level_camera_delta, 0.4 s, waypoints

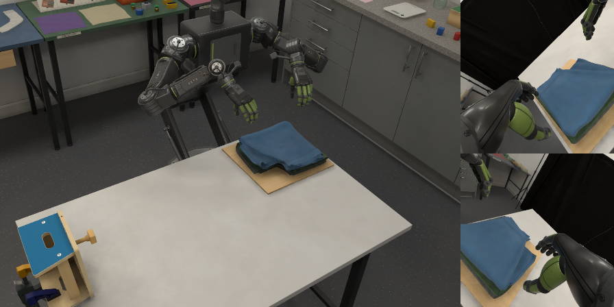R 115 1109 1666, 16 98 -7, 77 -17 -62, 73, tips 15 3 125, 21 91 125, 4 91 125, -13 91 122, -27 92 108. L 332 1114 1812, 0 99 -16, -28 15 95, 74, tips 15 -2 125, 21 -91 125, 4 -91 125, -13 -92 122, -27 -92 108. Base. Camera 1315, 3 62 79, 100 -5 0

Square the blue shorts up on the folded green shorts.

R498477475501498501505t500497500i500503500m500502500r500503500l500504499 L523475492502502500504t500502500i500498500m500497500r500498500l500497499 B500500500
